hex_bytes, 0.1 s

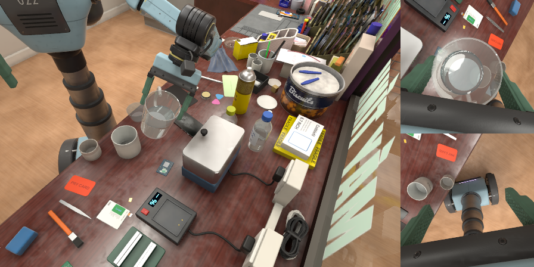R -439 313 365, 0 100 0, -97 0 -23, 110. L -78 411 415, -38 84 -38, -92 -34 18, 90. Camera 677, 4 78 63, 100 -5 0

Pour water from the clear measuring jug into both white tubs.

8008008008008008000007918898457547A2878465
